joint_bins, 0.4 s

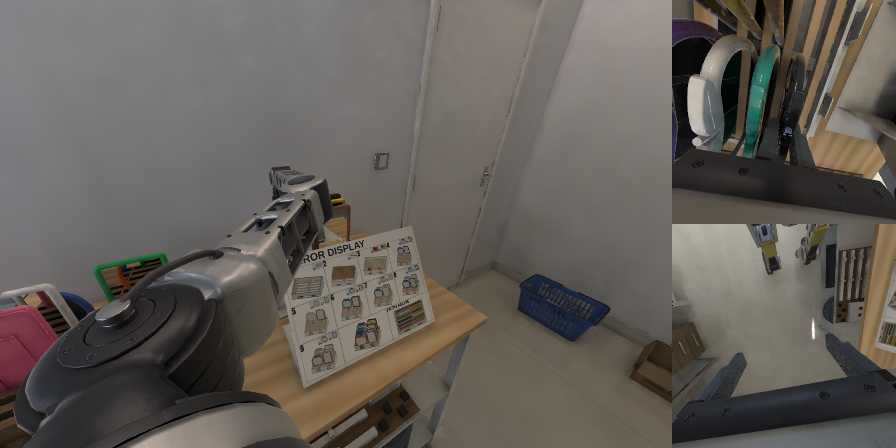R joints 127 37 -90 113 -54 98 -101, 323 -110 405, 0 0 -100, 0 100 0, 110. L joints 95 38 97 43 80 85 -88, 337 703 201, 0 0 -100, -12 -99 0, 15. Torso joints 477. Base. Head 55 25. Camera 93 75 563, 52 74 -42, 82 -57 0

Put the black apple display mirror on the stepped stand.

128 128 128 128 128 128 128 255 128 128 128 129 128 128 127 70 128 128 128 128 128 128
